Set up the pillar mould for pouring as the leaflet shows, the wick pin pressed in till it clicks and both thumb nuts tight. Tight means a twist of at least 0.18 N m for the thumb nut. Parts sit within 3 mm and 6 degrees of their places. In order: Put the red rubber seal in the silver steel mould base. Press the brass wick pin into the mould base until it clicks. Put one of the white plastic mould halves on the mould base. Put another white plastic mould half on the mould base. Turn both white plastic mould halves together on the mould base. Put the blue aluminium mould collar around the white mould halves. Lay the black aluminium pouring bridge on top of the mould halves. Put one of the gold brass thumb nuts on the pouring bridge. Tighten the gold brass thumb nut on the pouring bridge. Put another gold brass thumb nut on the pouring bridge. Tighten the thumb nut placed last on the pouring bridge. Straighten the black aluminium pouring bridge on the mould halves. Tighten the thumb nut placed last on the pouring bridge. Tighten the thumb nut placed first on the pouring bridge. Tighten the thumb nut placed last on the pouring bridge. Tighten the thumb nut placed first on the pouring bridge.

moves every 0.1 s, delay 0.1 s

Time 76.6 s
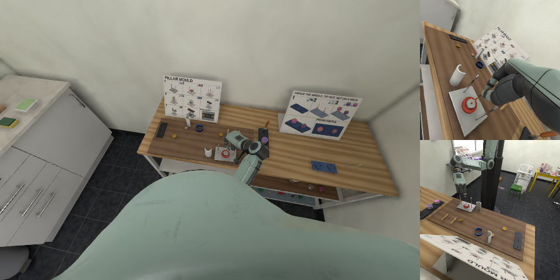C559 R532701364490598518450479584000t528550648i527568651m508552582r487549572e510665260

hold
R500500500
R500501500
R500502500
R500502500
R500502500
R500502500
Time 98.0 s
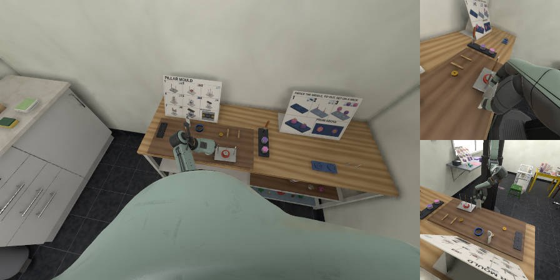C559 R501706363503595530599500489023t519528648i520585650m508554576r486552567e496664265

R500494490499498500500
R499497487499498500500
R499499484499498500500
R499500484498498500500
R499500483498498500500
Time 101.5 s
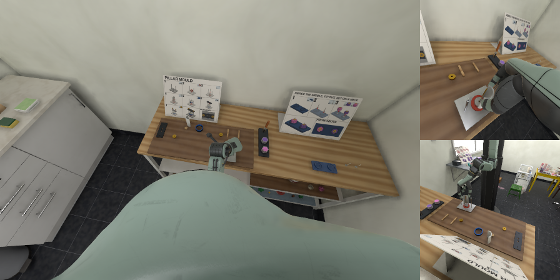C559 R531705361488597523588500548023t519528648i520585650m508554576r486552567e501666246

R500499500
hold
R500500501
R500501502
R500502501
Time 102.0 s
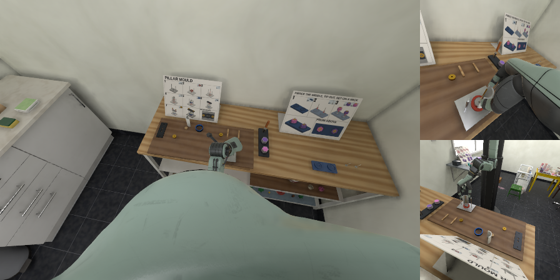C559 R531705361488597523588500548023t520528649i520585650m508554576r486552567e501666246

R500502500
R500503500
R500504500
R500504500t499509498
R500503500
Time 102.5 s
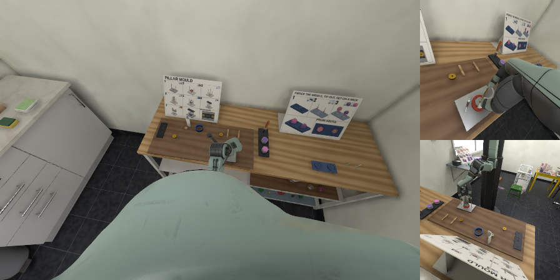C559 R531706362488597523588500548023t520528649i520585650m508554576r486552567e501666246

R500502500
R500502500
R500502500
R500502500
hold
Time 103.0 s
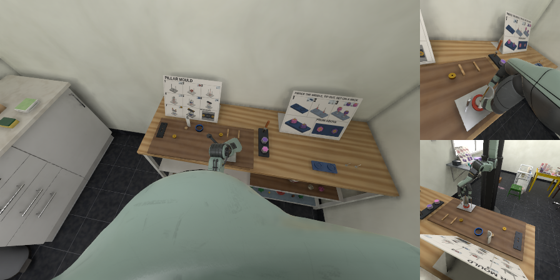C559 R531707362488596523588500548023t519528649i520585650m508554576r486552567e501666246

hold
R500501500
R499500501t501509498
hold
R500501500
R500501500
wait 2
R499499500
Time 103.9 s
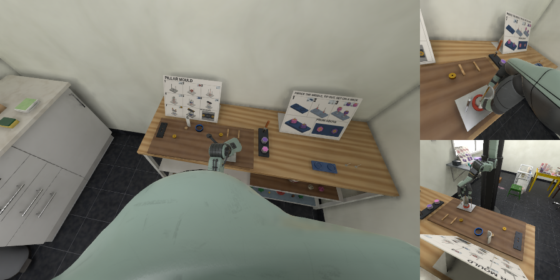C559 R531707362488597523588500548023t519528648i520585650m508554576r486552567e501666246

R499497500
hold
R499498501
hold
hold
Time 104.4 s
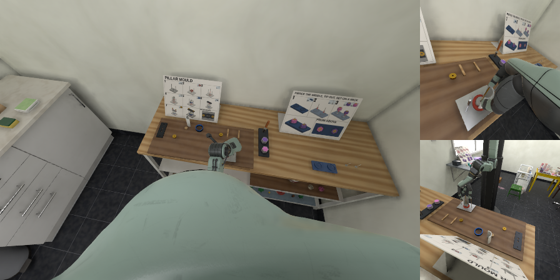C559 R531707362488597523588500548023t519528648i520585650m508554576r486552567e501666246

R500501500
R501503500
hold
hold
hold
Rt501505499i501495499
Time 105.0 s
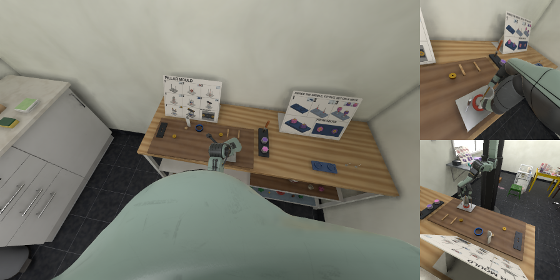C559 R531707362488597523588500548023t519528648i520585650m508554576r486552567e501666246

Rt499500500i500499500
Rt500499500i500501500
hold
Rt500499500i500501500
Ri500501500
Rt500495500i500506500m500500501r500500501
Rm500499506r500498505
Rt501496500m500499507r500499506
Ri500501500m500500507r500499506
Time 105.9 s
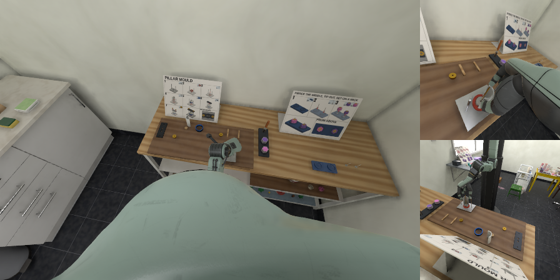C559 R531707362488597523588500548031t519522648i519591650m508554577r486551569e501666246

Rm500500504r501499506
Rm500500504r501498505
R501501501m499500505r500498504
Rm499500506
Rm499501507
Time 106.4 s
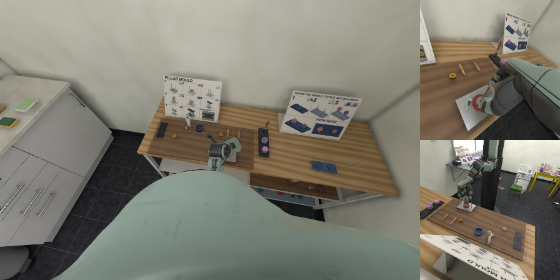C559 R531707362488597523588499548032t519521648i519592650m508551584r487548578e502666246

R501498501t500499500i500501500m500501508r500500501
R501493501m500503507
R500485501m500502503
R499477500t500499500m500500499
R498474500500499500500m500499497
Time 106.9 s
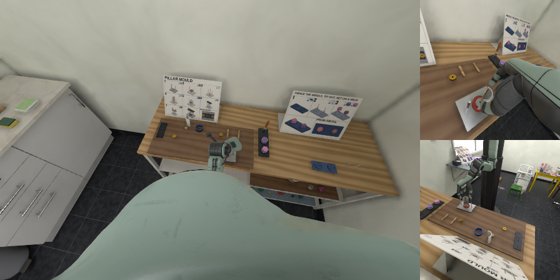C559 R531704362488597523588500548034t519520648i520593650m508553594r486548580e501666246

R498474501500498500500
R494480508499496500500m500500498
R487490518498491499500m500500498
R481498523497488498500
R479500524497487498500
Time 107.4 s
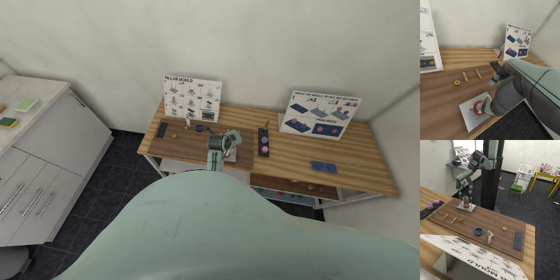C559 R527692366487597521584499555034t519519648i520593650m508552590r486548580e502666253

R478499524498487498500
R479498523498487498500
R479499522498487499500
R479499523498488499500
R479499523498488498500
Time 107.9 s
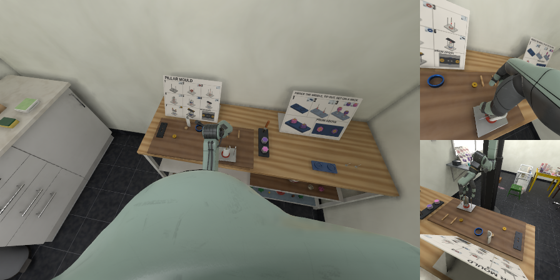C559 R516692379487598513568500574034t519519648i520593650m508552590r486548580e502665265

R479499523498487498500
R479501523499486498500
R477502522500486499500
R476502521500486498500
R476502521500485498500
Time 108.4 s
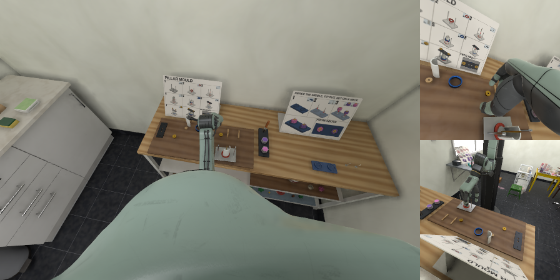C559 R504693391488599506547500588034t519519648i520593650m508552590r486548580e501662276

R476502521501485498500
R478503521501486498500
R478502521500486498500
R478501522500486498500
R478502521500486498500
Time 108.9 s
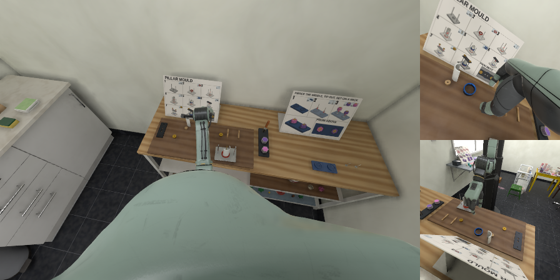C559 R491694403492600503521499598034t519519648i520593650m508552590r486548580e499658287

R477503520500486498500
R477503520500486498500
R477503520501485498500
R477503521501485499500
R478502521500486499500
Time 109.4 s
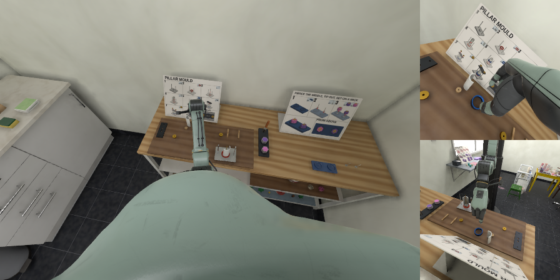C559 R478696414497600500493499600034t519519648i520593650m508552590r486548580e496652299

R478502521500486498500
R478504520500486498500
R482509516501490499500
R490517510501496500500
R496520505
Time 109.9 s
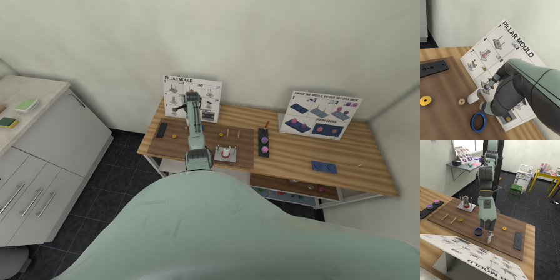C559 R466698425500600499468501595034t519519648i520593650m508552590r486548580e492642313

R498517504501500500500
R499511502
R499505501
hold
hold
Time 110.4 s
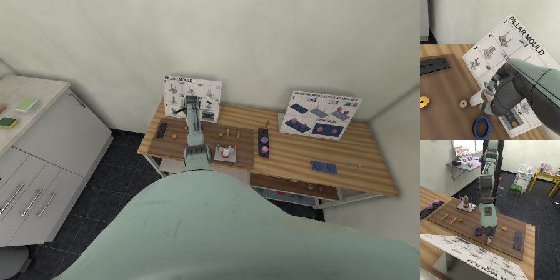C559 R464706427500600500467501594034t519519648i520593650m508552590r486548580e492639315

hold
R500501500
R500503501
R500506501500501500500
R499507501
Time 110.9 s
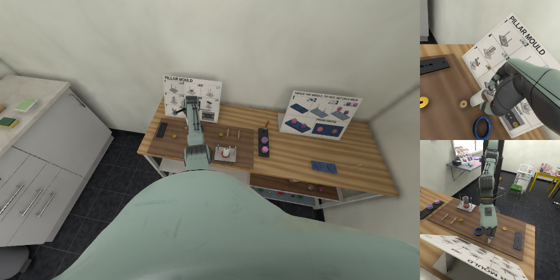C559 R464707428500600500467500595034t519519648i520593650m508552590r486548580e492639316

R498508500500501500500
R499509500
R499509500500501500500
R499508501
R499506501
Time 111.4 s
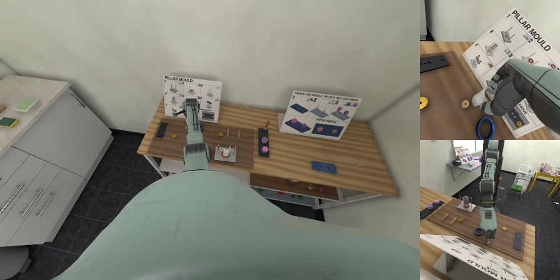C559 R464711428500600500469500595034t519519648i520593650m508552590r486548580e491638317

R499505500
hold
hold
hold
Rt500503500i500496500
Rt500505500i500495500
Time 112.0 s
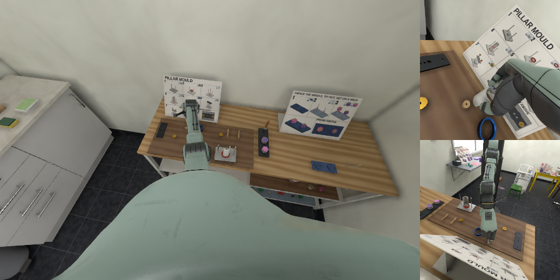C559 R463713428500600500469500595034t519519648i520593650m508552590r486548580e491638317

Ri500495500
Rt500504500i500495500
Rt500503500i500495500
Rt500503500i500495500
Rt500504500i500494500
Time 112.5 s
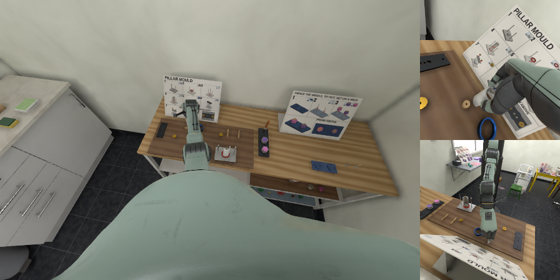C559 R464713428500600500469500595025t519525648i520586650m508552589r486548580e491638317

Rt500499500i500499500
Rt500503500i500496499r500500499
Rt501507499i501492498m500500497r500500497
Rt501509498i501492498m500500496r500500496
Rt501510498i501491498m500500496r500500496
Rm500500496r500500496
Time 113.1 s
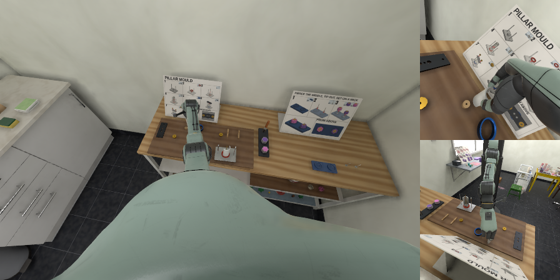C559 R464713428500600500469500595022t520526649i520583650m508552587r486548577e491638317

R500499500m500500496r500500497
R500497500m500500496r500501497
R500495500i501491498m500500496r500501497
R500495501m500500496r500501497
R501496501m500500496r500501497
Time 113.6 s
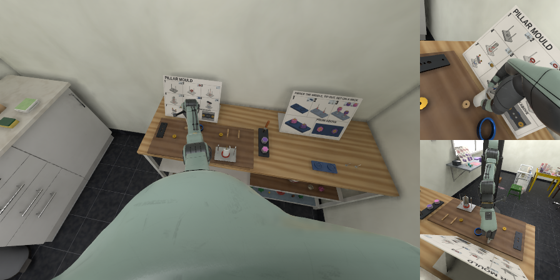C559 R464712428500600500469500595022t520527648i520583650m508552580r486549572e491638317

hold
Rm500501498r500501498
hold
hold
R499495500
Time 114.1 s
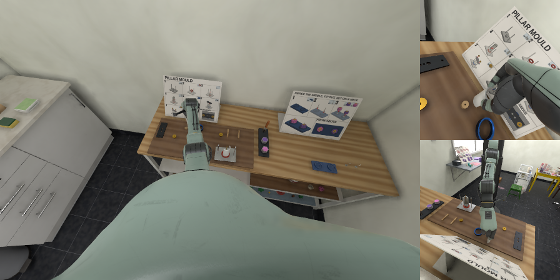C559 R464711428500600500469500595022t520527648i520583650m508553576r486551568e491638317

R500490500
R501485499m500501500r500501499
R504484497500501500500
R509487494500505500500
R514491491500509500500
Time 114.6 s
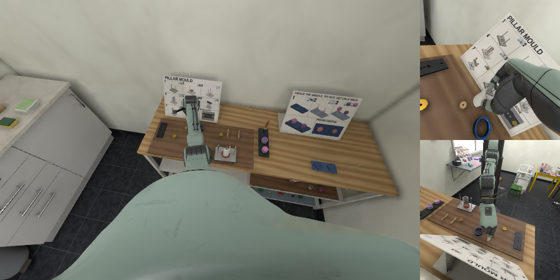C559 R465705427500600500471500596023t520527648i520583650m508554576r486551567e491640315

R517495489499511500500
R519497488499511500500
R520498487500512500500
R520499487500512500500
R519498487500511500500
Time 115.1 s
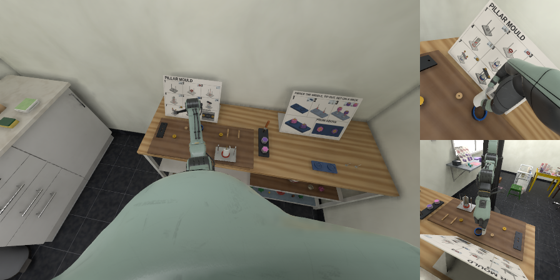C559 R475702421499600500492500600023t520527648i520583650m508554576r486552567e494647306

R519498487500511500500
R519498486499512500500
R520498487499512499500
R521497488499511499500
R521498487499511500500
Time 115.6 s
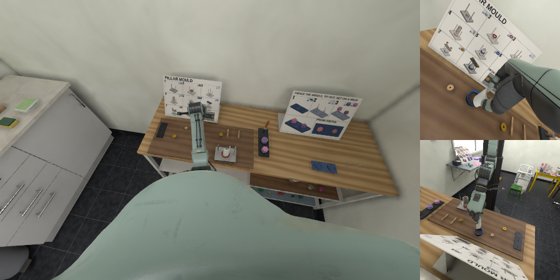C559 R486701413499600500514500599023t520527648i520583650m508554576r486552567e496652298

R521498487500512500500
R521499487500512499500
R520499488499511499500
R519499487499511500500
R519497487500512500500
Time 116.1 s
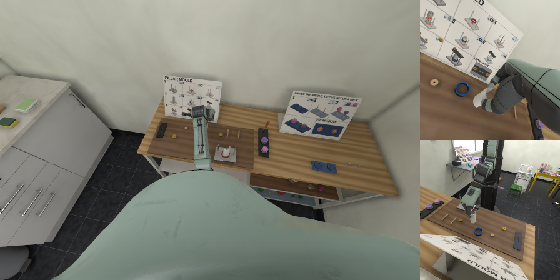C559 R498700406499600500536501593023t520527648i520583650m508554576r486552567e498656292

R521497486500512500500
R522497486499511500500
R521497487499511500500
R521498488500512499500
R521498488500512499500
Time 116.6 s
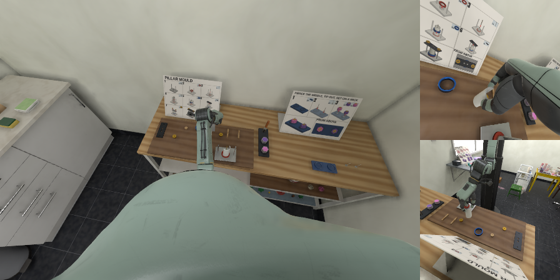C559 R509699399498600500556501583023t520527648i520583650m508554576r486552567e500658287

R520498487499511500500
R519498486499511500500
R520498487499512500500
R520498488500512500500t500510498
R519498488500511499500
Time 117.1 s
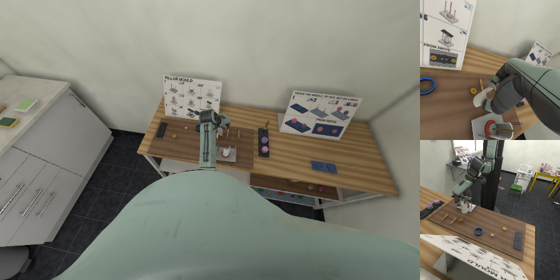C559 R521697392498600500573501568023t520527648i520583650m508554576r486552567e502659284

R519498486499511499500
R519497485499512500500
R516498485500511500500
R509498483500508500500
R503499480499505500500
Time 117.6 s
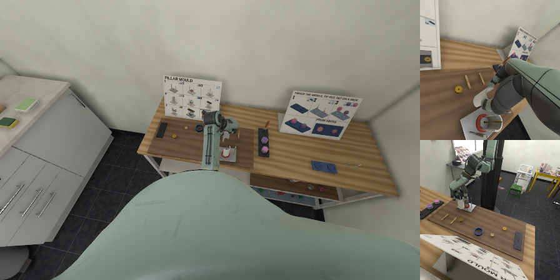C559 R530696383498600501586501551022t519527648i520583650m508554576r486552567e503660281

R499499478499503499500
R496499476500503499500
R496499477500503500500
R497500480
R497500485499501500500
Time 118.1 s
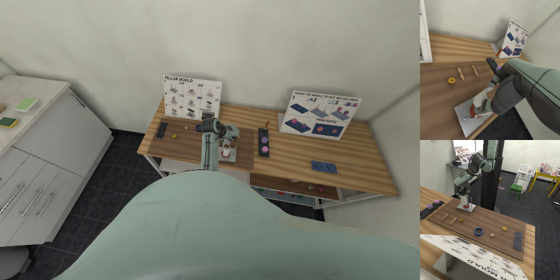C559 R529696371499600501589501546022t519527648i520583650m508554576r486552567e502663271

R498500489499502500500
R499500495
hold
hold
R500501500
R500504500
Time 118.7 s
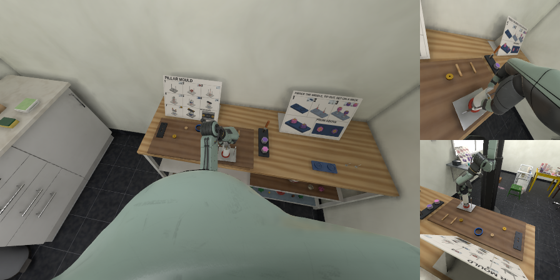C559 R529696367499600500590501544022t519527648i520583650m508554576r486552567e502664267

R500507499
R500508499
R501509499
R501510499
R501510499
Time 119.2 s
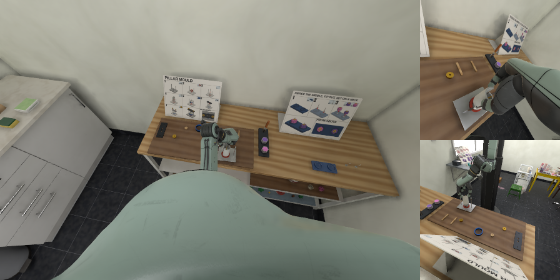C559 R529700367498600500590501544022t519527648i520583650m508554576r486552567e502664266

R500508500
R500507500
R500505500
R500502499
hold
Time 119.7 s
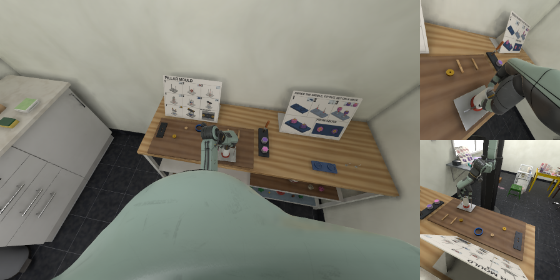C559 R529704367499600500590501544022t519527648i520583650m508554576r486552567e502664265

R500500500
hold
hold
R500500499500499500500
R499501499501498500500
R500502499
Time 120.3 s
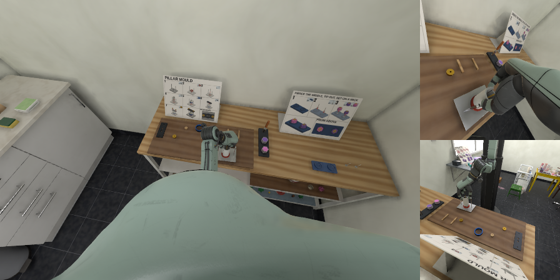C559 R529704366499600500589501545022t519527648i520583650m508554576r486552567e502665264

R500503499
R500503499
R500503500
R500503500
R500503499
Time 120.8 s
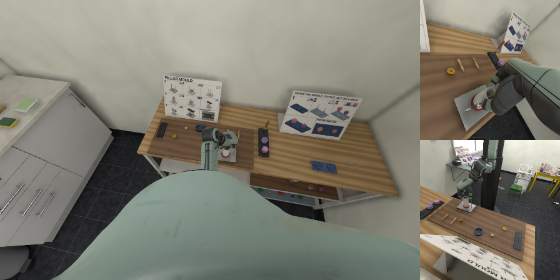C559 R529706366498600501589501546022t519527648i520583650m508554576r486552567e502665263

R500502499
hold
R500501500
R500501499
R500501499
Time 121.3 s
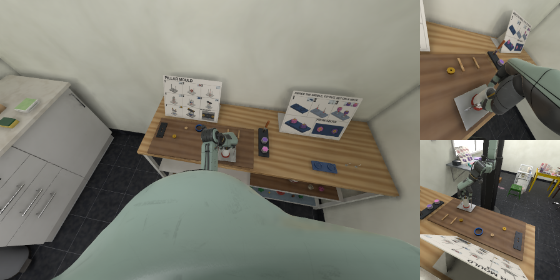C559 R529707366498600501589501546022t519527648i520583650m508554576r486552567e502665263

hold
R500501500
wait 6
Rt501505499i501495499
Rt500501500i500499500
Rt500499500i500501500
hold
Rt500499500i500501500
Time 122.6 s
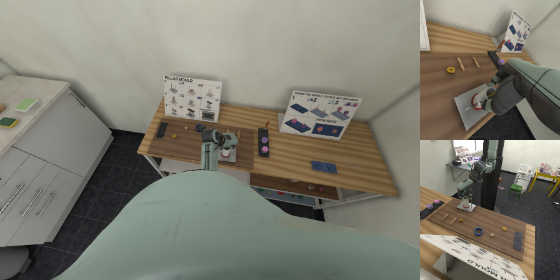C559 R529707366498600501589501546025t519525648i520585650m508554576r486552567e502665262

Rt500499500i500501500
Rt500495500i500505500m500500501r500500501
Rt500492500i500509500m500499506r500498506
Rt500494500m500498509r501497508
Rm500498509r500497508
Rm500500507r500499506
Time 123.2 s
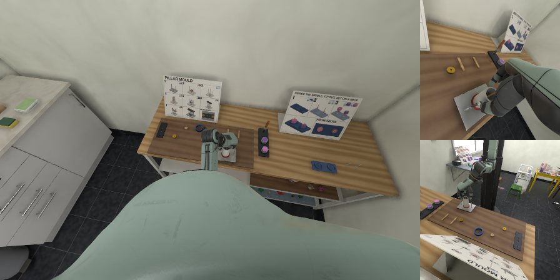C559 R529707366498600501589501546035t519518648i520593650m508553582r486549572e502665262

Rr500500504
Rm500501503r500500503
hold
Rm500500501r500500501
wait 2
R501500498499499499500
R502500497498498499500
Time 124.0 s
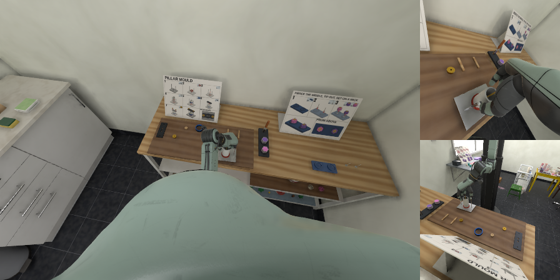C559 R529707366498600501589501546037t519518648i520594650m508553589r487548580e502665262

R502500496499495499500
R502500496500492499500
R502500497500490500500
R501500499500488500500
R500500500500485500500
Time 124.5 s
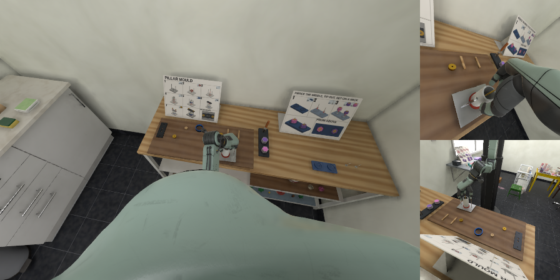C559 R530707364500600499583500556037t519518648i520594650m508553590r487548580e502665259

R500500500500483500500
R500500499500482500500
R500500500501482500500
R500499500501482501500
R500500499500482501500
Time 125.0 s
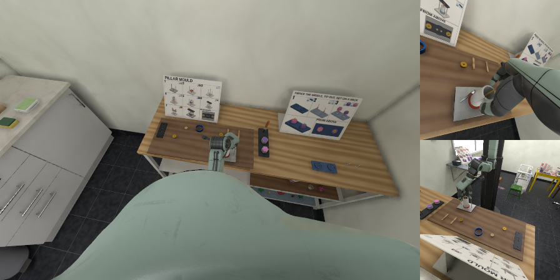C559 R530707364501600499561500579037t519518648i520594650m508553590r487548580e503666254

R500500500500482500500
R500500501500482500500
R500500500500482500500
R500500500501482500500
R500500500501483501500
